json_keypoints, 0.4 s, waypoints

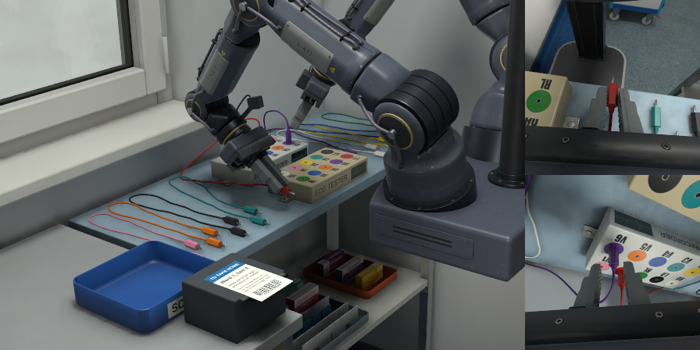R 530 -88 94, 47 20 -86, -48 88 -5, 25. L 379 171 60, -76 -6 -65, -7 100 -1, 13. Base. Camera -623 1415 707, 60 -71 -36, -77 -63 -3
{"right": {"points": [473.2, -112.2, 196.8, 540.4, -107.9, 95.0, 518.8, -67.9, 92.6]}, "left": {"points": [470.4, 178.0, 137.7, 378.0, 187.2, 59.8, 380.4, 154.3, 60.1]}, "base": [0.0, 0.0, 0.000]}

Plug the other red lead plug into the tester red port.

{"right": {"points": [481.1, -97.3, 241.1, 525.5, -119.5, 129.5, 507.8, -78.0, 123.5]}, "left": {"points": [445.8, 142.3, 214.2, 379.4, 151.9, 114.1, 378.3, 131.9, 115.0]}, "base": [-0.1, 0.1, 0.000]}
